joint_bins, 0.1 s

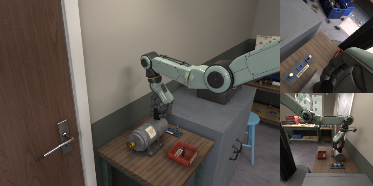R joints -10 47 46 -6 -110 162, 712 85 154, 30 14 -94, -84 -43 -33, 28, tips 11 32 148, 32 78 149, 7 81 149, -13 52 67. Torso joints 812. Camera -16 660 673, 77 -49 -41, -54 -84 1

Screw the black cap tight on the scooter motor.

128 128 127 128 128 128 60 126 126 128 128 130 128 128 130 128 128 128 128 128
